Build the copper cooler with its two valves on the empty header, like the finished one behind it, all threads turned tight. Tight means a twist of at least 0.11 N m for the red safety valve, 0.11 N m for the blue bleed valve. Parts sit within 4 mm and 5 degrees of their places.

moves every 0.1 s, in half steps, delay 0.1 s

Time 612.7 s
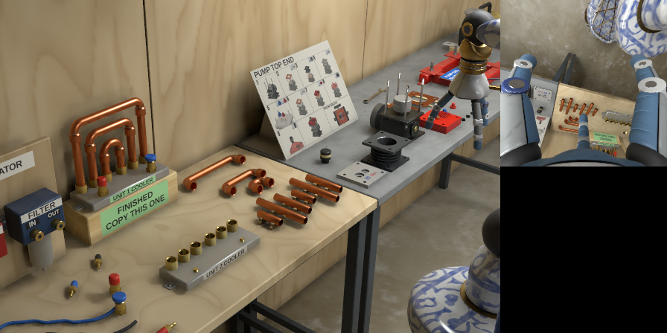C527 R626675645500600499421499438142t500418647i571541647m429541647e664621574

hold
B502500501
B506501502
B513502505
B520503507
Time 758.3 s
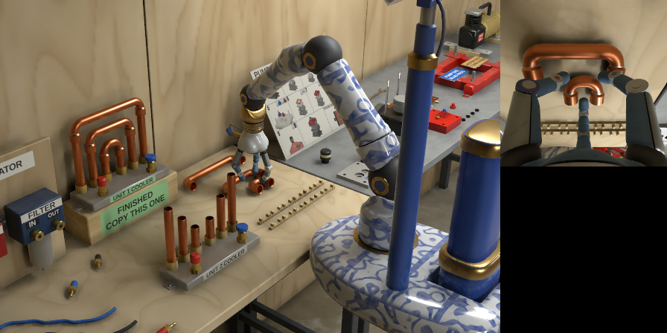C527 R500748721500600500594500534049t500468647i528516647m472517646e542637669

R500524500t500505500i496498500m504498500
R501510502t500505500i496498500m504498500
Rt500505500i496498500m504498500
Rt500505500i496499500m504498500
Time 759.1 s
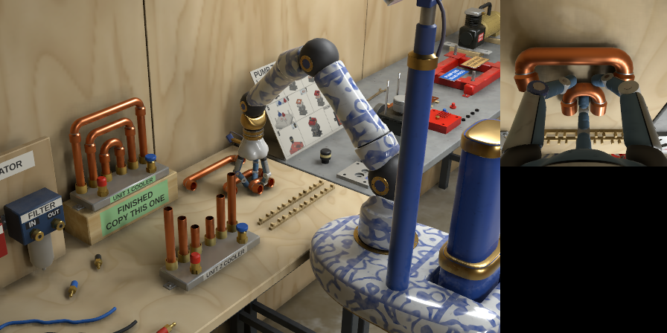C527 R500753721500600500594500535028t500480647i519511646m480512646e540639671

Rt500499500i496498500m499500500
Rt500501500i499500500m501499500
Rt500507497i493496497m509494496
Rt500514494i486492492m517490492
Rt500517492i480489488m522487488
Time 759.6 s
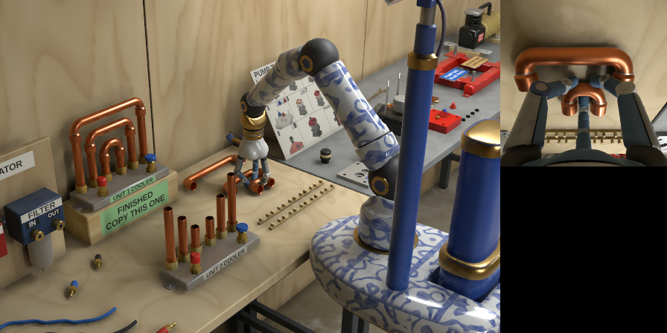C527 R500753721500600500594500535023t500482647i516509646m481511647e540639671

Ri482491489
Rt500513493i484494491m522487487
Rt500510495i487497494m518488490
Rt500507497i490500496m515489492
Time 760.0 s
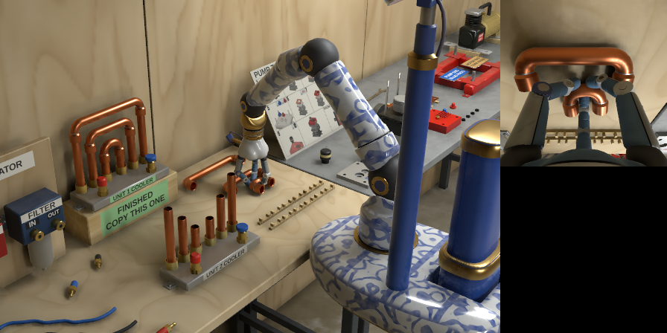C527 R500753721500600500594500535018t500486645i514505644m481512647e540639671

Ri489500496
Ri489501496m516489491
Rt500508496
hold
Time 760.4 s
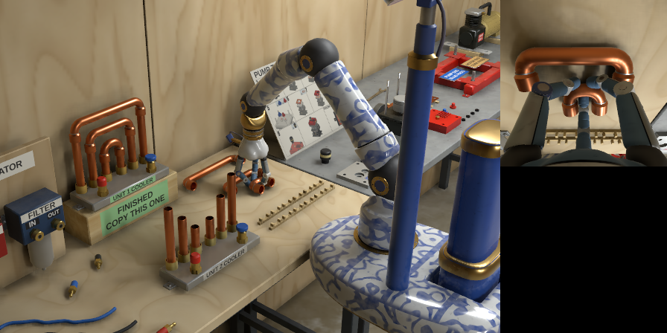C527 R500753721500600500594500535019t500485646i513506645m481511647e540639671

hold
R499472498i488500495m518488490
R494446494502500503500t500509496
R479440478509498513500i487501495m519488489
